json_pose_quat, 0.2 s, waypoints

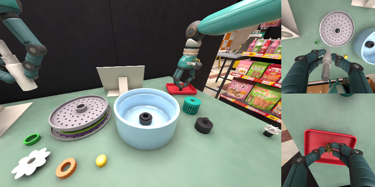R 599 -318 41, 1 0 -100, 0 100 0, 17, tips 0 -17 146, 12 16 146, -12 18 146. L 415 180 193, 1 0 -100, 1 -100 0, 11, tips 0 14 144, 12 -13 146, -12 -14 146. Base. Head -11 30. Camera 195 -17 249, 85 -16 -50, -19 -98 0
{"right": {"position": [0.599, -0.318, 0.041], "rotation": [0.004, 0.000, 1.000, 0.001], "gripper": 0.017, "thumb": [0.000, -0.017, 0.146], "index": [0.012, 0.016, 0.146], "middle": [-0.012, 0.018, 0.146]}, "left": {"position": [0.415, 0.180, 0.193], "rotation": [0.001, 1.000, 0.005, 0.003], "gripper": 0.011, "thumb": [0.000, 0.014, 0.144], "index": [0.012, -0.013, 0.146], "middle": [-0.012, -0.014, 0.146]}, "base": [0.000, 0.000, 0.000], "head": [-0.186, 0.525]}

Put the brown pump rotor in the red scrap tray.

{"right": {"position": [0.600, -0.318, 0.041], "rotation": [0.002, -0.007, 1.000, -0.002], "gripper": 0.024, "thumb": [0.000, -0.022, 0.146], "index": [0.012, 0.020, 0.147], "middle": [-0.012, 0.022, 0.146]}, "left": {"position": [0.415, 0.180, 0.194], "gripper": 0.000, "thumb": [0.000, -0.009, 0.132], "index": [0.012, 0.005, 0.138], "middle": [-0.012, 0.006, 0.137]}, "head": [-0.184, 0.524]}
